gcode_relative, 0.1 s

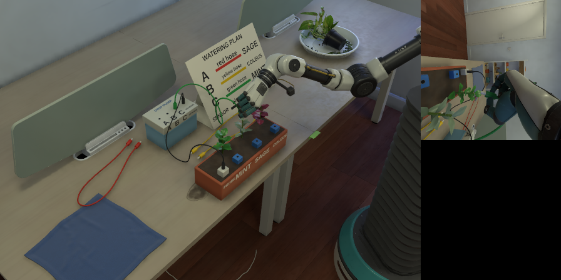R 744 -229 245, 71 -15 -68, 37 91 19, 2, tips 18 34 106, 18 58 108, 6 45 63, -10 43 56, -22 41 51. Base. Camera 1204 969 1296, -21 -71 -68, -96 29 0

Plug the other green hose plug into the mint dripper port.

G91 G1 X9.2 Y20.0 Z-13.0 A-2.3 B-3.1 C0.0 S0.0
